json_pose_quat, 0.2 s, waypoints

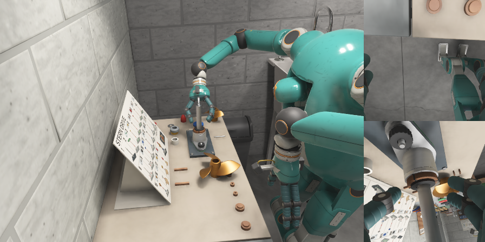R 434 -189 901, 7 71 -70, -96 25 15, 57, tips 0 -38 145, 12 37 146, -12 36 147. L 276 307 907, 0 0 -100, 0 -100 0, 126, tips 0 75 145, 12 -74 147, -12 -74 147. Base. Camera 535 842 1453, -2 -88 -47, -100 5 -5
{"right": {"position": [0.434, -0.189, 0.901], "rotation": [0.259, -0.541, 0.746, 0.289], "gripper": 0.057, "thumb": [0.000, -0.038, 0.145], "index": [0.012, 0.037, 0.146], "middle": [-0.012, 0.036, 0.147]}, "left": {"position": [0.276, 0.307, 0.907], "rotation": [0.001, 1.000, 0.001, -0.001], "gripper": 0.126, "thumb": [0.000, 0.075, 0.145], "index": [0.012, -0.074, 0.147], "middle": [-0.012, -0.074, 0.147]}, "base": [0.000, 0.000, 0.000]}

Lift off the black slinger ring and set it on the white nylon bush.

{"right": {"position": [0.440, -0.170, 0.886], "index": [0.012, 0.037, 0.147]}, "left": {"position": [0.277, 0.307, 0.907], "rotation": [0.001, 1.000, 0.000, 0.000]}, "base": [0.001, -0.001, 0.001]}
